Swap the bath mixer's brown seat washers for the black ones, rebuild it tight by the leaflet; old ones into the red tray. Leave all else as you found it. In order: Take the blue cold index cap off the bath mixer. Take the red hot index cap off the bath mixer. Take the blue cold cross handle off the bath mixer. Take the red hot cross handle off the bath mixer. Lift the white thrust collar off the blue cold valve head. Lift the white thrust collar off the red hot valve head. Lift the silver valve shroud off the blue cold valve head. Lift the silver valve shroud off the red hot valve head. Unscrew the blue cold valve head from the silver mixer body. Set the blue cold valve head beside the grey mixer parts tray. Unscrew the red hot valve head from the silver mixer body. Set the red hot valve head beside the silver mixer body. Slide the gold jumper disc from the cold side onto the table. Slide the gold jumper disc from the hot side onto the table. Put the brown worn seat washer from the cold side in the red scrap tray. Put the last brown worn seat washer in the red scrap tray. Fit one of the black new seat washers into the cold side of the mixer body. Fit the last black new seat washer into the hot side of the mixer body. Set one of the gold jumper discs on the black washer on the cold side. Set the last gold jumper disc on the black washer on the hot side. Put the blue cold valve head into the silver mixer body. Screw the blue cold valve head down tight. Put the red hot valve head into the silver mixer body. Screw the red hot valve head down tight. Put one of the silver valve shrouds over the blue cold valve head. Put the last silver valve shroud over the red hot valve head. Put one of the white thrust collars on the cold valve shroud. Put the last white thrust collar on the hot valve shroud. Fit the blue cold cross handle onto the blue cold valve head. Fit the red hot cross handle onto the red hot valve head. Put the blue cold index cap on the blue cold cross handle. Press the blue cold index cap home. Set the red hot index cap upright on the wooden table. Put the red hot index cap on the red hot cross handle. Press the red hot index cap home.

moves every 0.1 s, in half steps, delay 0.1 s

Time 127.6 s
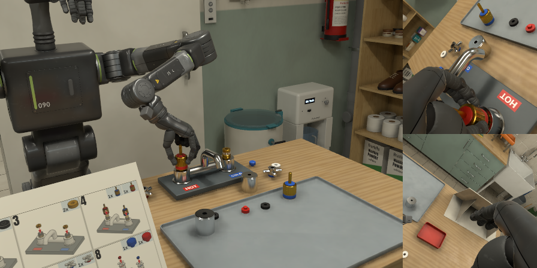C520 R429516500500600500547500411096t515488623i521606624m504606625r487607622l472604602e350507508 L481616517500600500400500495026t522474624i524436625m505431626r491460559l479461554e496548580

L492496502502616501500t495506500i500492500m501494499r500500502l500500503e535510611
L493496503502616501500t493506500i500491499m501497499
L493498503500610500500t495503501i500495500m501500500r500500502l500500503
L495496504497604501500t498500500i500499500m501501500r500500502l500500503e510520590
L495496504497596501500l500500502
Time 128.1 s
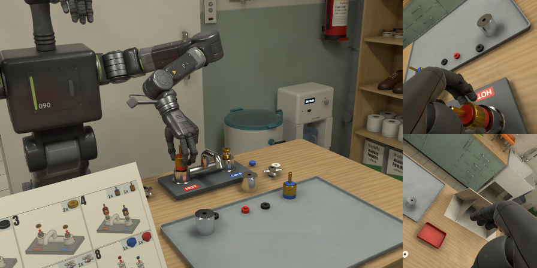C520 R429516500500600500546500411096t515488623i521606624m504606625r487607622l472604602e350508509 L480616517500600501441499581040t516481624i524426625m506426625r491460562l479461557e503551605

L495496504497588501500t500499500r499500502l500500502
L498496503499580502500r499500502
L499496502499578502500r500500502
L499496502497574501500r500500502
L499496502497572501500
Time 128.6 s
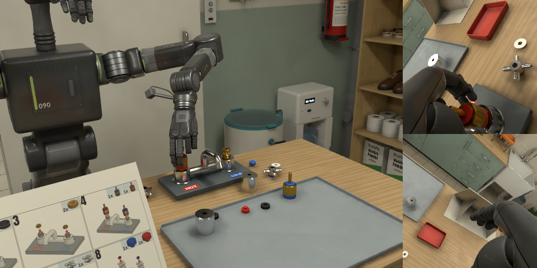C520 R429515500500600500546500411096t515488623i521606624m504606625r487607622l472604602e350508508 L480616518500600501514499599038t515480624i524426625m506427625r490460565l478461559e504554616

Re500500500 L499496502500578500500e504530476
L499496502500590500500e504546457
L501498503500602500500
L501498503499608502500
L500496500499604502500t500497500i500503500m500503500
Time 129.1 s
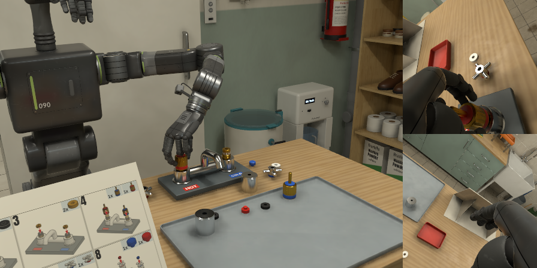C520 R429516500500600500546500411096t515488623i521606624m504606625r487607622l472604602e350508508 L480616519501600501578499563038t515480624i524426625m506427625r490460566l478461559e504562608

L498498496500568500500t500491500i500508500m500509500
L499498494501532498500t500488500i500511500m500512500
Lt499499500m500507500
L498498499t499486496i499502499m500504497r500500499l501500499
Lt500473490i498508496m499510494r500500497l501500497
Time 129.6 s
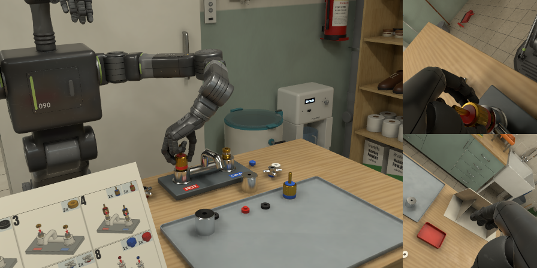C520 R429515500500600500546500411096t515488623i521606624m504606625r487607622l472604602e350508508 L481616518499600500599501516028t517477626i524434626m506433627r490460566l478461559e503564594

Lt502464485i498512495m499514492
Lt502467487i498514496r500500497l501500497
L496496499498472499500i498516495m500518493r500500497
L496496499499426497500t501469488i498515496m500517494l501499498e511492567
L496496499498396499500r500500497l500500498
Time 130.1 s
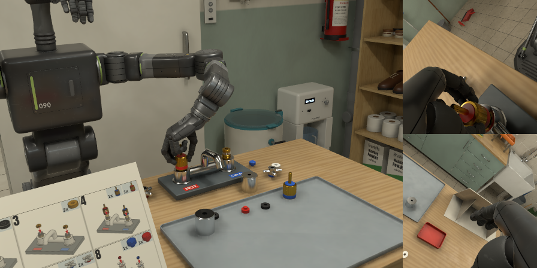C520 R429516500500600500547500411096t515488623i521606624m504606625r487607622l472604602e350508508 L481616518500600500598500522026t517474624i524433625m506432624r490460562l479461556e503564596

L498496499498394499500e506484585
L498496499498402499500t501469488i498513496m499516494r500499497l500500498
L498496499500412500500l500499498e500478548
L498496499499418502500t501470489
L498496499500420500500r500499499l500499499
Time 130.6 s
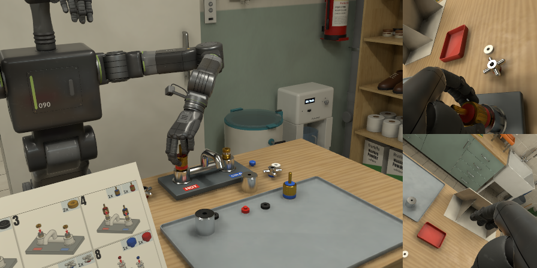C520 R428515500500600500546500411096t515488623i521606624m504606625r487607622l472604602e350508508 L481616518501600500546500589026t516474624i525434625m506432625r490460558l479460553e504560614

L498496499500420500500i497513496l500499499
L498498499500420500500e499486490
L498498499501416498500r499499499l500499499
L500498500501410498500
L500498500500404500500e495484435
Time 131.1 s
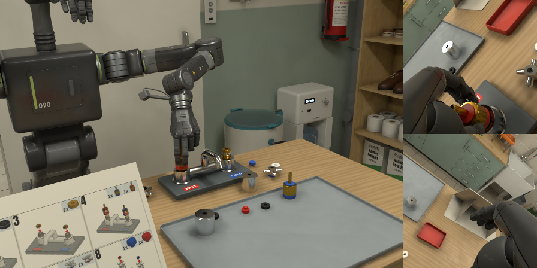C520 R429515500500600500546500411096t515488623i521606624m504606625r487607622l472604602e350507508 L481616518500600500477500597026t516474624i524434625m506432625r490459557l478459551e504557614

L500498500500394500500
L500496500500386500500e482476393
L499496502500384500500
L499496502501384498500e470490392
L499498502503382499500e463482397
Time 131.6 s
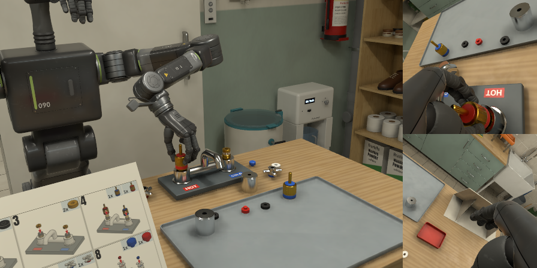C520 R429515500500600500546500411096t515488623i521606624m504606625r487607622l472604602e350507508 L481616518500600499408500539026t516474624i524434625m506432625r490458556l478458551e501553592

L498498503503392499500t501477493i499510497m500512496r500499500e455460415
L498496503501432498500t500492498i500503499m500504499
L498496503500484500500t500501500i500499500m500499500r500501500
L498498503501546503500t500501500i499499500m500499500r500501500e512492529
L498498503500590500500t500501500i499498500m500499500
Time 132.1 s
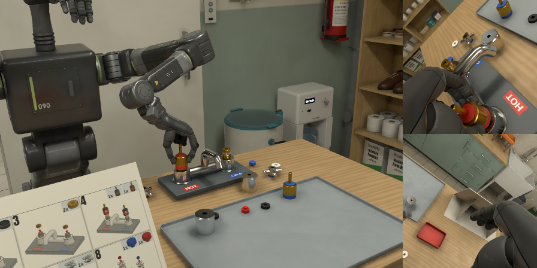C520 R429516499500600500546500411096t515488623i521606624m504606625r487607622l472604602e351508509 L481616518501600500404501470029t516475624i524433625m506431625r490458556l478458551e494547576

L498496503500610500500t499502500i500498500m500498500e532496586
L497498501500616500500t499505499i500495500m500495500r500500501l500501501
L497496498499616502500t499504500i500495500m500497500r500502503
L497498501497614501500t499502500i500497500r500501506l500501504e525524615
L497496501497610501500i500500501r500501504l501501503
